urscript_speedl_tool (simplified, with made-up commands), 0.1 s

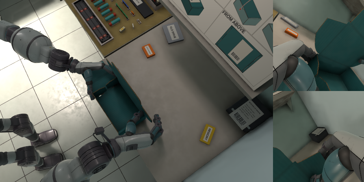R -7 800 175, 29 50 82, 94 1 -34, 40, tips 21 28 153, 30 88 155, 6 89 155. L -189 891 334, 52 36 -78, -83 1 -56, 119, tips 22 22 148, 30 -133 152, 6 -128 155. Base. Camera 934, -6 94 33, 100 6 0

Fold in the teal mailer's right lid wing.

right: speedl(in_tool([-0.042, -0.103, -0.047, 0.00, 0.00, 0.00]), a=5)
right: rq_move(167)
right: set_thumb([0.000, 0.000, 0.000])
right: set_index([0.000, 0.000, 0.000])
right: set_middle([0.000, 0.000, 0.000])
left: speedl(in_tool([0.000, 0.000, 0.000, 0.00, 0.00, 0.00]), a=5)
left: rq_move(5)
left: set_thumb([0.000, 0.000, 0.000])
left: set_index([0.000, 0.000, 0.000])
left: set_middle([0.000, 0.000, 0.000])
set_base([0.000, 0.000, 0.00])
